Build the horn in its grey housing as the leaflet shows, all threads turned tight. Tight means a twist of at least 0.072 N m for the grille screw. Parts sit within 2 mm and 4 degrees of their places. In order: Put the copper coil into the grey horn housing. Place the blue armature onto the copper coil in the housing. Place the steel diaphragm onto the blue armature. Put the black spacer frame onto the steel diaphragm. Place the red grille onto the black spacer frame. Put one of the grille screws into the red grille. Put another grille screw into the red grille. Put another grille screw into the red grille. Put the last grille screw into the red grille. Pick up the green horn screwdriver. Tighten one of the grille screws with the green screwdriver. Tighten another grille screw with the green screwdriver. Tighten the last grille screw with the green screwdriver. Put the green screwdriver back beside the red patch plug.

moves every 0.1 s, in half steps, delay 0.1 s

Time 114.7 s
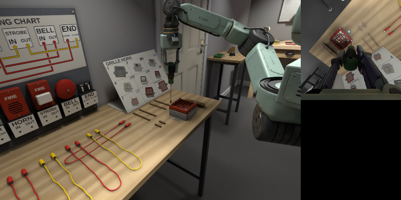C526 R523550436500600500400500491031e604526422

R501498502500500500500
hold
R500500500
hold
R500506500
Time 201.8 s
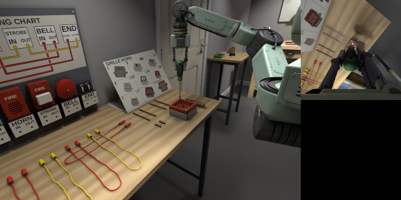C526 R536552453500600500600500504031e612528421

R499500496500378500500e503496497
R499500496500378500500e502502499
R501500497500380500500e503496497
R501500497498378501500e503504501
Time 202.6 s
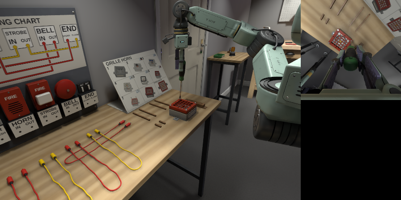C526 R537553452500600500482500598031e613528421

R503500501500378500500e503496497
R503500501500376500500e503504501
R503500501500378500500e503496497
R503500501500378500500e503496497
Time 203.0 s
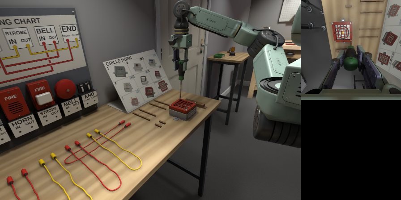C526 R537553452500600500414500551031e613528421

R503500503500376500500e503496497
R501498504500378500500e500500500
R501500504500386500500e500500500
R501504502500426500500
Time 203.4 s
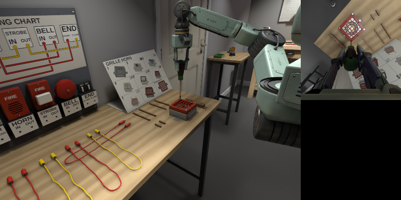C526 R537553453500600500409500459031e613528421

R500508500502470499500
hold
hold
hold
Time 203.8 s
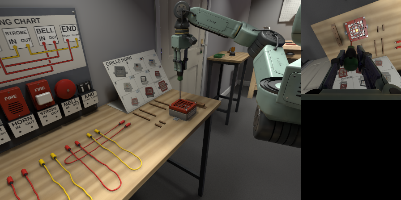C526 R537553453500600500415500447031e613529421

R500506500500550500500
R499506498500600500500e509468479
R497506499502628499500
R497506499502630499500
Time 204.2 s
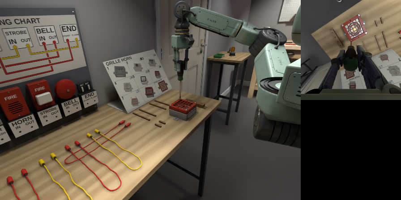C526 R537553453500600500401500488031e614523418

R497506499500628500500e505476485
R497506499500628500500e502490495
R496506500500630500500e501502502
R496506501500628500500e499504503
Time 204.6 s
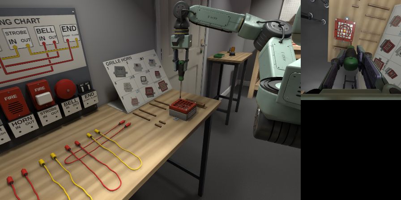C526 R537553452500600500427500569031e614520416

R496506501500628500500e499500498
R496506501501628502500e501504502
R496506501501628502500e502500499
R497506503500628500500e501502502
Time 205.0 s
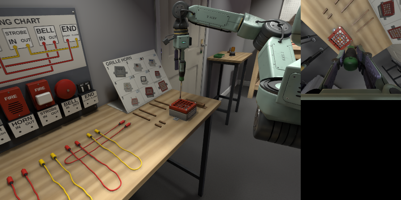C526 R536553452500600500508500600031e614520416

R497506503500626500500e501502502
R498506505500626500500e501504502
R500506504501630502500e501506502
R500506504501630502500e503506501
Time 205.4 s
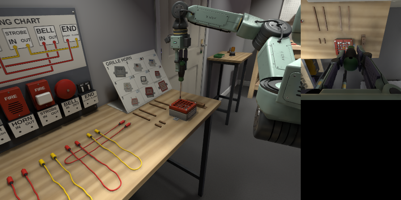C526 R536553453501600500582500557031e613520416

R500506504501626502500e503506503
R500506504500626500500e504498499
R501506504502630499500e506500498
R501506502503630501500e506502500
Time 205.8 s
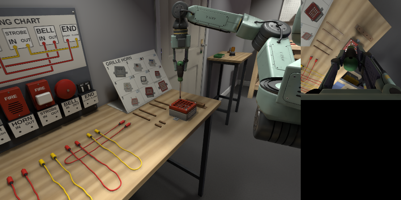C526 R536553454501600499596499472031e613519416

R503506501503628501500e508504499
R503506501501628502500e507508501
R503506501501628502500
R501506502500620500500
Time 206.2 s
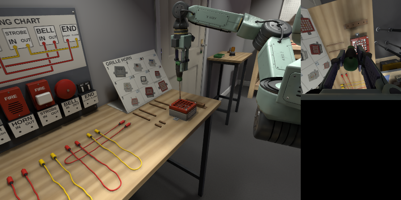C526 R537553453500600500539500408031e614519415

R501506502500580500500e505480485
hold
hold
hold
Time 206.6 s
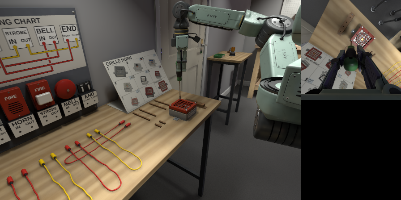C526 R537553454500600499495499400031e614517414

R500502500502502499500
R500498500502494499500
R498496501503454501500
R498496501501410502500
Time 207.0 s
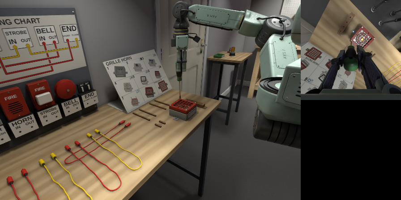C526 R537553453500600500506499400031e614517414

R496498501500384500500
R496502501500380500500
R496502500500380500500
R497500499501378502500
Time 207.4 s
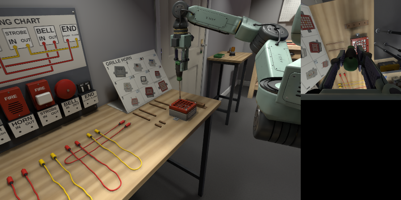C526 R536553454501600499584499445031e612525419

R497500499501380502500
R497500499501378502500e497518510
R497500497501378502500e502502499
R499500496501378502500e505496496
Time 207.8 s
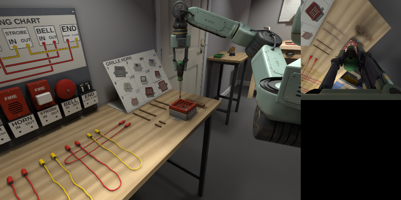C526 R536553453501600500596499528031e612528421

R499500496501378502500e506500498
R499500498501380502500e504502500
R501500497501376502500e504502500
R501502497501378502500e506500498
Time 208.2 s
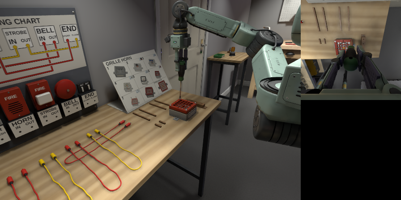C526 R536553453501600500551499586031e612528421

R501502497500380500500e506500498
R502500499500378500500e504502499
R502500499500378500500e504502500
R504500500499378503500e506502500
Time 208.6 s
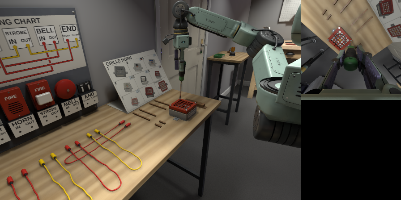C526 R536553452501600500468500595031e613528421

R503500501500380500500e506500498
R503500501500378500500e502502499
R503500501500378500500e503496497
R503500501500386500500e504498499
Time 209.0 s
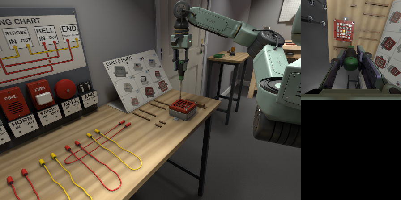C526 R537553452500600500408500538031e613528421

R501504502500426500500
R500508500500468500500
R500508500
R500506500
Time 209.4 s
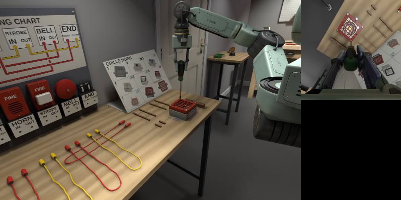C526 R537553452500600500400500506031e614529421

hold
hold
R498506501500548500500
R497506499500596500500
R497506499500620500500e507462475
